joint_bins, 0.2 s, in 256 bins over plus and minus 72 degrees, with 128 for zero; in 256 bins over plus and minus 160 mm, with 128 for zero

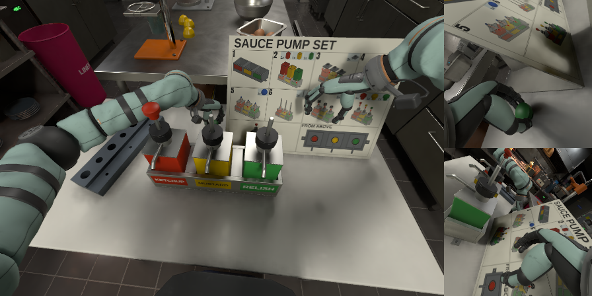R joints 67 67 -34 103 120 -87 12, 539 -196 168, 0 1 -100, 49 87 0, 50, tips 12 8 104, 20 70 105, 5 70 105. L joints 74 44 -57 81 87 -64 23, 629 88 25, 0 0 -100, -71 70 1, 27, tips 13 -18 104, 20 -58 105, 5 -57 105. Torso joints 173. Base. Head 6 41. Camera 190 8 479, 59 7 -80, 10 -100 -2

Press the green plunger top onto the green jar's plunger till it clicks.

128 128 128 128 128 128 128 158 128 128 128 128 128 128 128 128 128 129 128 128 128 129 127 129 37 128 128 128 128 128 128 128 128 128 128 128 128 128 128 128
